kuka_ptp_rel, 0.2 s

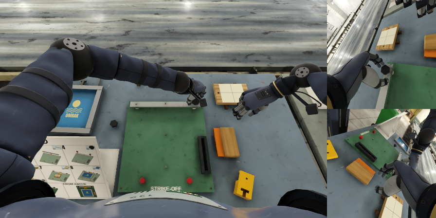R joints 44 67 -61 95 110 -71 -85, 425 -309 143, 0 0 -100, -18 98 0, 35, tips 15 22 124, 24 72 125, 6 72 125, -10 40 66, -21 39 59. L joints 79 2 -118 77 49 -32 57, 526 -126 89, 1 0 -100, -67 74 -1, 43, tips 15 -18 125, 24 -76 125, 6 -76 126, -10 -41 64, -22 -40 58. Torso joints 860. Base. Head 2 60. Camera 117 1 704, 50 2 -87, 3 -100 0

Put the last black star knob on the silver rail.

R: PTP_REL {A1 0.12, A2 0.07, A3 0.07, A4 0.01, A5 0.11, A6 -0.18, A7 0.03}
L: PTP_REL {A1 -2.17, A2 4.93, A3 4.04, A4 7.36, A5 -8.89, A6 -10.07, A7 10.92}
L: GRIP(46.1)
L: SET_ring({ring_x 0.0, ring_y 0.2, ring_z 1.5})
SET_torso({t1 -1.7})
